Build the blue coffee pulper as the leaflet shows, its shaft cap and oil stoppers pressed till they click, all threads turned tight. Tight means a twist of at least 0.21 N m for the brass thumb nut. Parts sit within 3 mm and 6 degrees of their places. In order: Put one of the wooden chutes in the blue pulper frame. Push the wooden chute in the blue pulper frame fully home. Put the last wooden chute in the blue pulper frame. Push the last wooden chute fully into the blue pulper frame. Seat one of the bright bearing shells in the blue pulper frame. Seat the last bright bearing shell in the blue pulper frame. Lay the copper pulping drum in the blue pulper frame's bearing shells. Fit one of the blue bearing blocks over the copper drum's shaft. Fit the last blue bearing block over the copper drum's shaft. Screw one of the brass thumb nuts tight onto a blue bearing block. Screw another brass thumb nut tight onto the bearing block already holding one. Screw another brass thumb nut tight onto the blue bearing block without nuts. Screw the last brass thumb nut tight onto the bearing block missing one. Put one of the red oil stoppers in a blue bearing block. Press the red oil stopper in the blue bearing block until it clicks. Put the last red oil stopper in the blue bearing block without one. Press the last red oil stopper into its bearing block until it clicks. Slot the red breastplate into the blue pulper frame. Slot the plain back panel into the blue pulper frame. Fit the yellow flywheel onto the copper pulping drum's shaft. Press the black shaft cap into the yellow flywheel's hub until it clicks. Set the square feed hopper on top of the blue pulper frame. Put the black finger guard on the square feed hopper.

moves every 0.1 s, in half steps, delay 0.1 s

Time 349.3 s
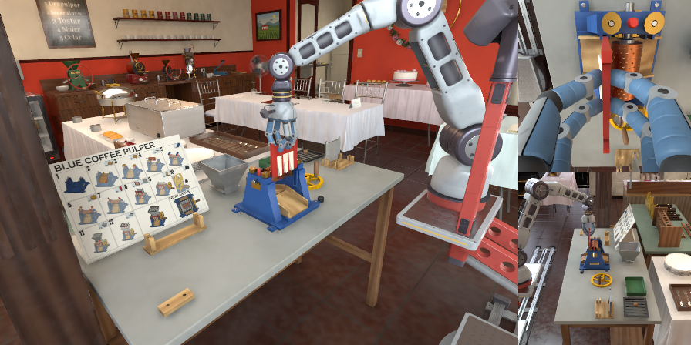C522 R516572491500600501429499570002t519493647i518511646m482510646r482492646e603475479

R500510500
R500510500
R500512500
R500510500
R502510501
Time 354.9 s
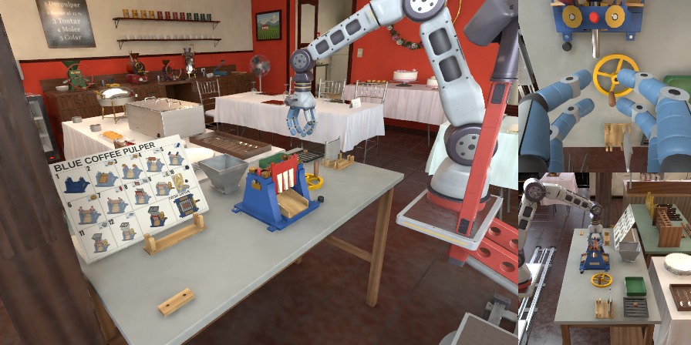C522 R539570534499600500428499570026t519479647i518521647m482521646r482479646e616471493

R564502615
R564506615
R562514614500500500500
R560526613
R559538612
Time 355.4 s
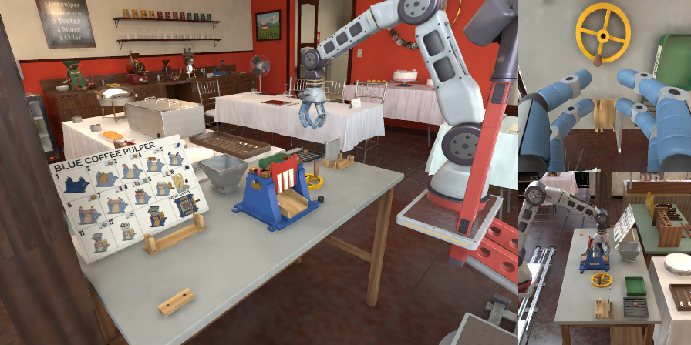C522 R554572563499600500428499570026t519479647i518521647m482521646r482479646e620473505

R557550608
R555562604501498498500
R553564597
R550562591
R541550577
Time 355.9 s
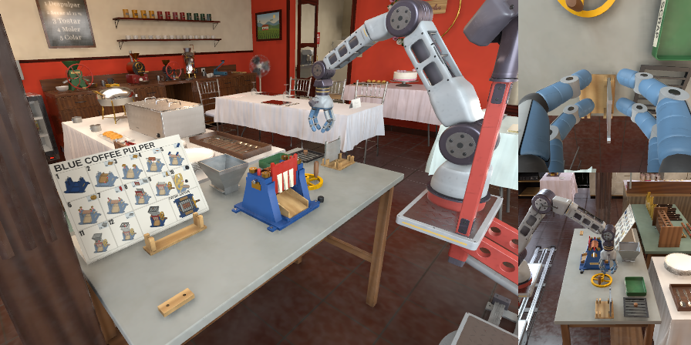C522 R568584590500600500428500569026t519479647i518521647m482521646r482479646e619481522

R530540558
R519524533
hold
R502502504
hold
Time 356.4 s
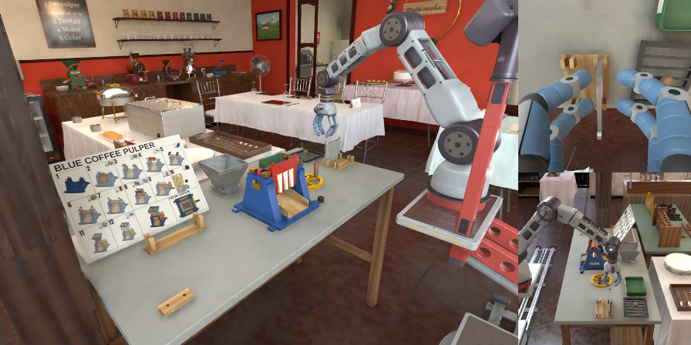C522 R575593603500600500428500569026t519479647i518521647m482521646r482479646e619487531

hold
R511502506
R521506515500502500500
R534508522
R535510523499502502500
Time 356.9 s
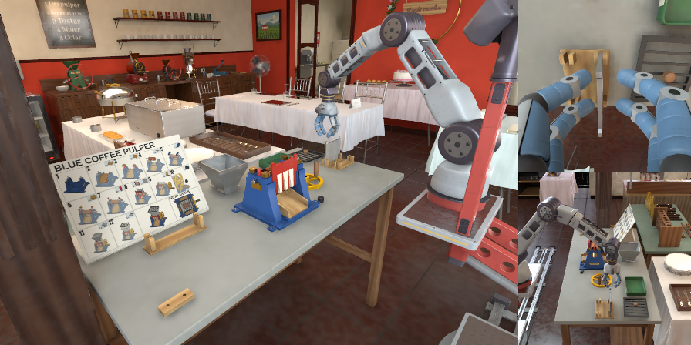C522 R578594605500600500428500570026t519479647i518521647m482521646r482479646e620487532

R534514522
R528520520500502500500
R520528514
R512534507
R505538504
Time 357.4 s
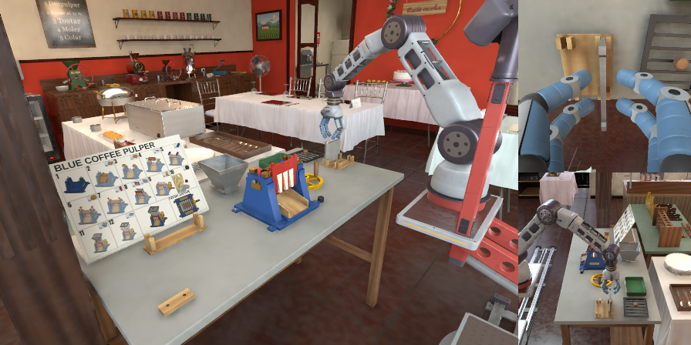C522 R585599609499600500429500570026t519479647i518521647m482521646r482479646e623489536

R502538501
R500536500
R500532500
R500520500
hold
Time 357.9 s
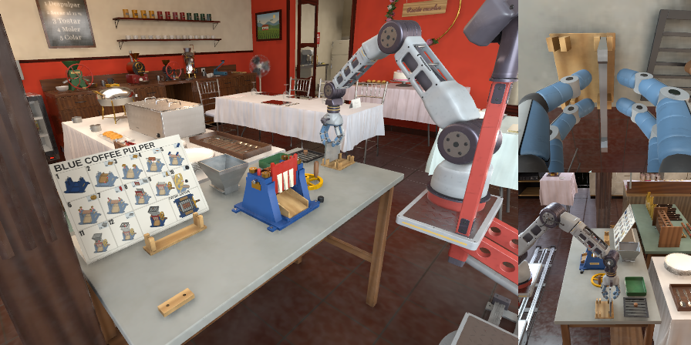C522 R585607610499600500429500570026t519479647i518521647m482521646r482479646e621493539

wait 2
Rt500503500i500496500m500497500r500503500
Rt500505500i500494500m500496500r500505500
hold
Rt500505500i500494499m500496500r500505500
Rt500505500i500494499m500496500r500505500
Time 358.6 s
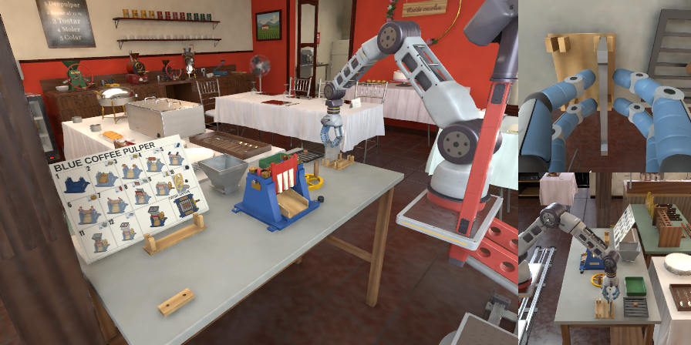C522 R585608610499600500429500571017t519484647i518516647m482518646r482484646e621493540

Rt500505500i500494500m500496500r500505500
Rt500505500m500496500r500505500
Rt500505500i500496500m500496500r500505500
Rt500505500i500499500m500496500r500505500
Rt500499500m500496501r500500499
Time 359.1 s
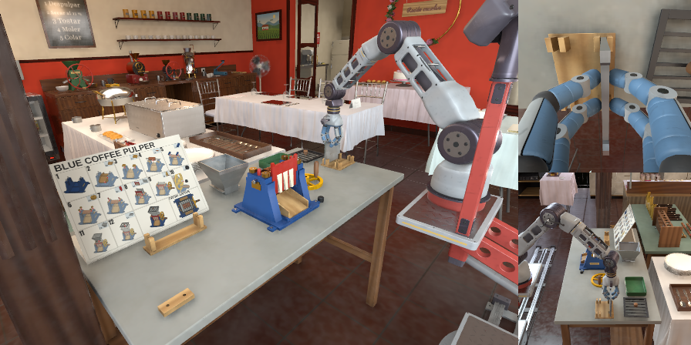C522 R585608610499600500429500571006t519490647i518511647m482513646r482489647e621493540

Rt500501499i500498499m500499500r500502499
Rt500508496i500487494m500490495r500511495
Rt500516493i500479490m500482490r500521490
Rt500520490i500473485m500475486r500527485
Rm500476487r500526486
Rt500517491i500473486r500525487
R500498500500502500500r500524487
hold
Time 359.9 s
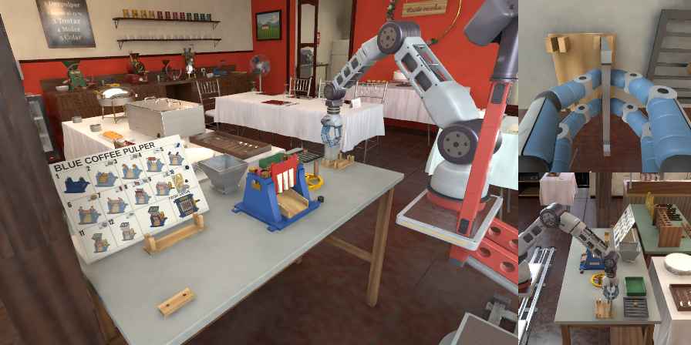C522 R585608610499600500429500571002t519493646i518511646m482510646r482492646e621493540

hold
hold
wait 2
R499496502
hold
hold
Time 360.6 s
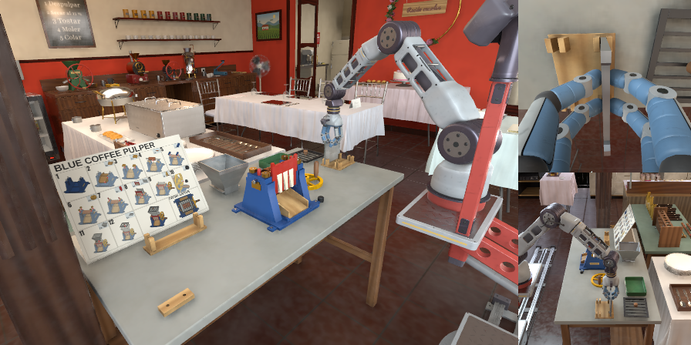C522 R585608610499600500430500571002t519492646i518510646m482510646r482492646e621493540

hold
R500474500
R497448495
R484420479
R467408461
R449404439
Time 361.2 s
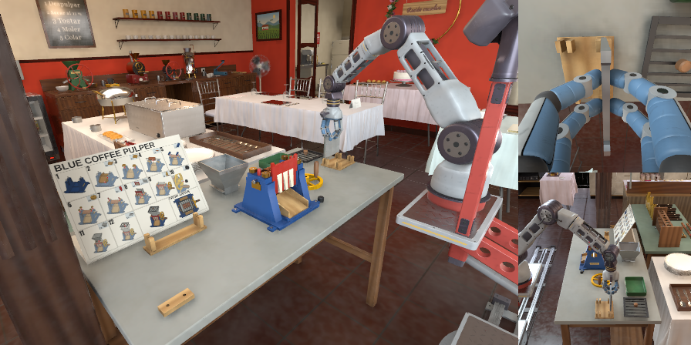C522 R583597607499600500430500571002t519492646i518510646m482510646r482492646e622489536

R438412424
R433418415
R433420415
R429424412
R426434410
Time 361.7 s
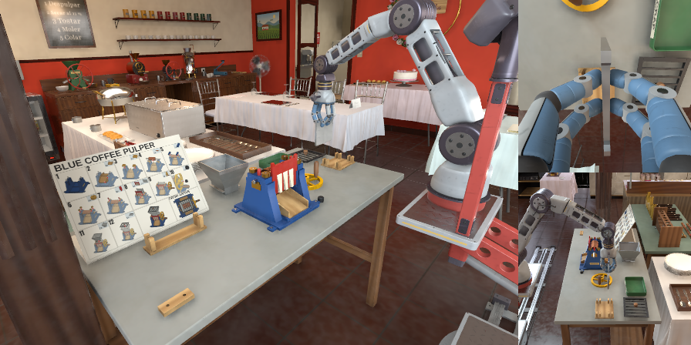C522 R568576588499600500430499571002t519492646i518510646m482510646r482492646e621479519

R423446404
R420460402
R416474397
R416482397
R415486395
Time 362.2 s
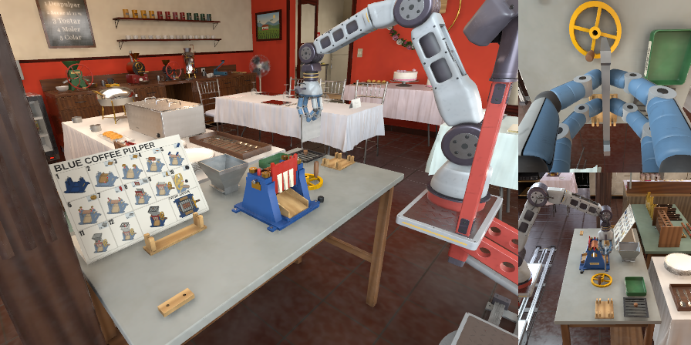C522 R548565563500600500430500571002t519492646i518510646m482510646r482492646e618474506

R416488397
R416492394
R416490394
R415490395
R416488397
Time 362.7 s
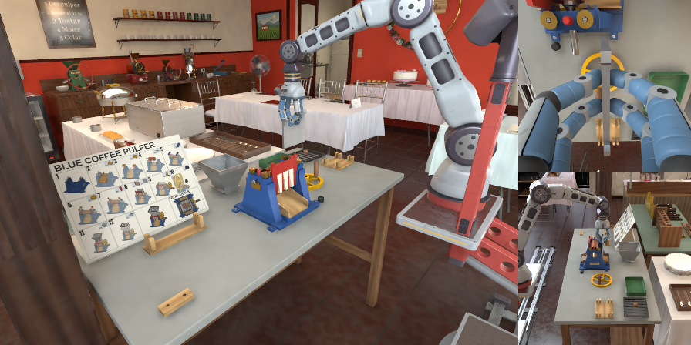C522 R527563536500600500430500571002t519492646i518510646m482510646r482492646e610475496

R416490397
R416490397
R420492402m500475486
R428496411
R452514441
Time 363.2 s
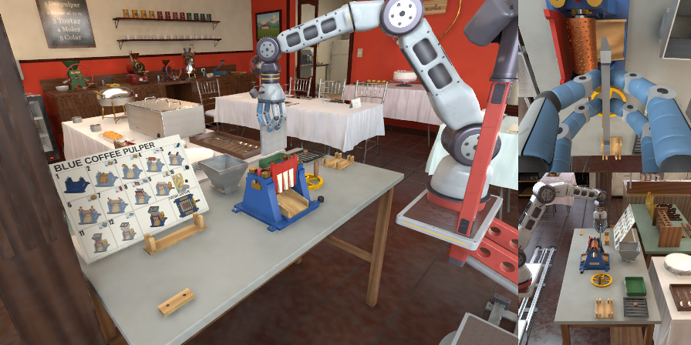C522 R507561511500600500430500571002t519492646i518510646m482510646r482492646e598479488

R475530470
R495524493
R500510497
hold
hold
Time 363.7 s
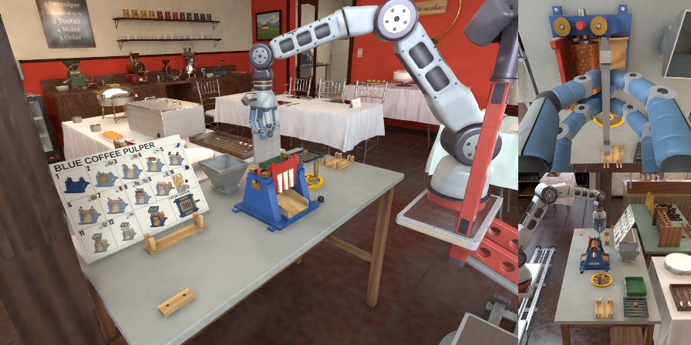C522 R502565504499600500430500571002t519492646i518510646m482510646r482492646e593483485

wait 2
R502500501503500500500
R503502503504498501500
R502502501
R500502500
R500506500
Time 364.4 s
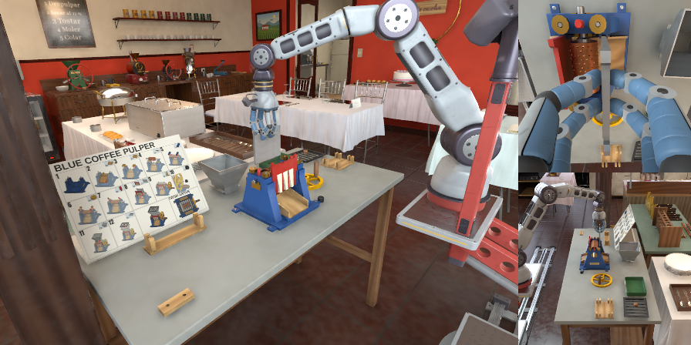C522 R502565505499600501429498571002t519492646i518510646m482510646r482492646e593482485

R500510500
R500512500
R500512500
R500510500
R500510500
